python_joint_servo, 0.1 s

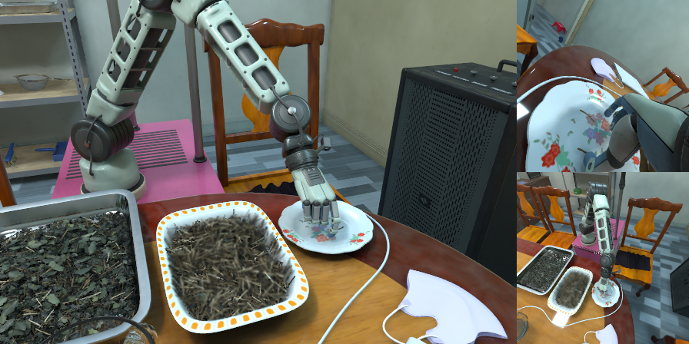R joints -56 29 -20 103 -44 19 75, 832 344 15, 8 2 -100, 99 8 8, 42, tips 12 2 99, 12 76 99, 5 36 63, -8 34 56, -18 33 50. Camera 1377 40 451, -84 27 -46, 31 95 0
arm.servo_j([-0.978, 0.510, -0.353, 1.796, -0.767, 0.339, 1.304])
arm.gripper.move(0.042)
arm.move_thumb(0.012, 0.002, 0.099)
arm.move_index(0.012, 0.076, 0.099)
arm.move_middle(0.005, 0.036, 0.063)
arm.move_ring(-0.008, 0.034, 0.056)
arm.move_little(-0.018, 0.033, 0.050)

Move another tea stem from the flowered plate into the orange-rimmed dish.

arm.servo_j([-0.957, 0.524, -0.340, 1.773, -0.758, 0.339, 1.286])
arm.move_middle(0.005, 0.036, 0.062)
